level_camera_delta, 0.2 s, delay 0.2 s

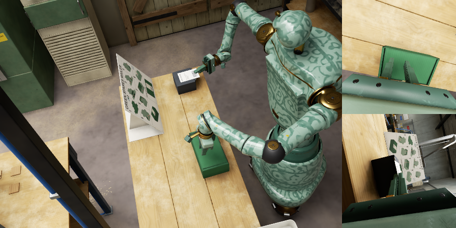R -65 1441 1444, -83 1 -56, -1 -100 0, 0. L -56 1362 864, -17 98 -3, -23 -1 97, 28. Base. Camera 2316, -12 78 62, 99 15 0

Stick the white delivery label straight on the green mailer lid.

R515459491500500499500 L500500500 B500500500
